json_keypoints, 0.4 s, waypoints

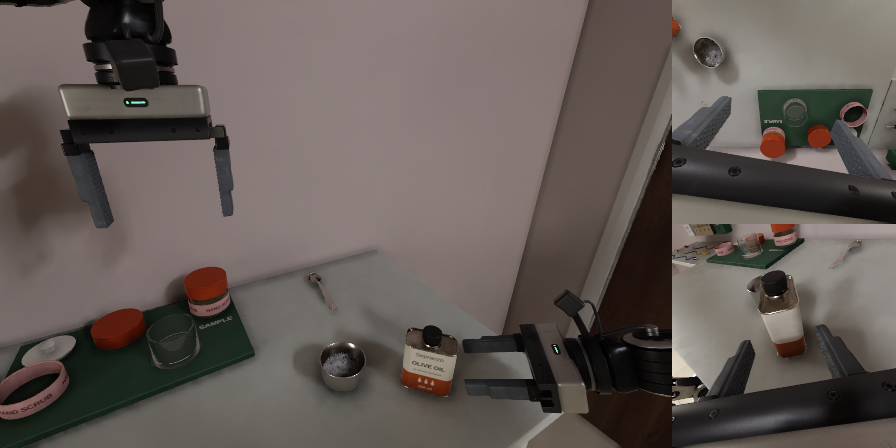R 401 -314 58, 53 77 -34, 82 -57 0, 68. L 479 61 313, 0 0 -100, 0 100 0, 110. Base. Camera 129 -26 426, 89 -26 -38, -28 -96 0
{"right": {"points": [337.4, -407.1, 99.4, 364.9, -289.3, 58.2, 437.6, -339.3, 58.4]}, "left": {"points": [478.7, 61.4, 433.4, 479.0, 126.3, 313.4, 479.0, -3.7, 313.4]}, "base": [0.0, 0.0, 0.000]}

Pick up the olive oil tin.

{"right": {"points": [375.7, -360.3, 78.6, 400.2, -241.5, 37.7, 474.5, -290.0, 37.7]}, "left": {"points": [478.8, 61.3, 433.3, 479.0, 126.3, 313.3, 479.1, -3.7, 313.3]}, "base": [-0.1, 0.0, 0.000]}
